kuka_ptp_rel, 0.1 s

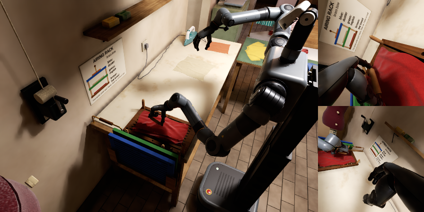R joints 91 109 -81 133 104 -49 8, 500 -258 1261, 0 0 -100, 81 58 0, 40, tips 17 19 124, 26 75 125, 6 75 125, -15 75 121. L joints 18 25 -41 93 -13 -72 37, 599 188 944, 9 42 -90, -99 10 -5, 60, tips 17 4 124, 28 -100 125, 6 -45 63, -14 -43 57. Torso joints 812. Base. Camera 169 935 1885, 35 -64 -69, -88 -48 0

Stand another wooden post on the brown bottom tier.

R: GRIP(40.0)
L: PTP_REL {A1 0.21, A2 -0.73, A3 -0.84, A4 0.02, A5 -0.37, A6 0.18, A7 -0.17}
L: GRIP(44.4)
